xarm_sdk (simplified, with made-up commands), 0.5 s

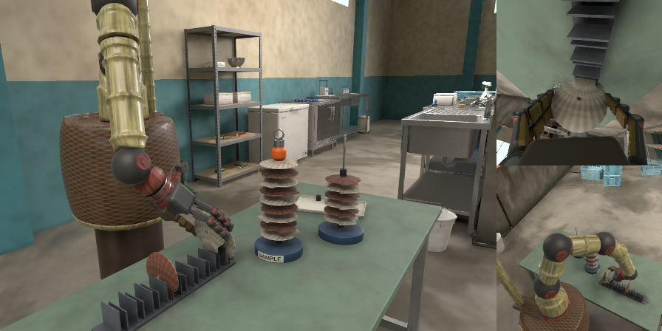R 490 -173 110, 28 62 -73, -96 13 -25, 103. Base. Camera 986 -879 490, -46 85 -24, 88 47 -2
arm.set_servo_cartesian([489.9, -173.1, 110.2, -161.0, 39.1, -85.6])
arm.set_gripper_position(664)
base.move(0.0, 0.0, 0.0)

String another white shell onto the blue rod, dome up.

arm.set_servo_cartesian([499.7, -164.1, 238.2, -160.4, 35.1, -83.2])
arm.set_gripper_position(606)
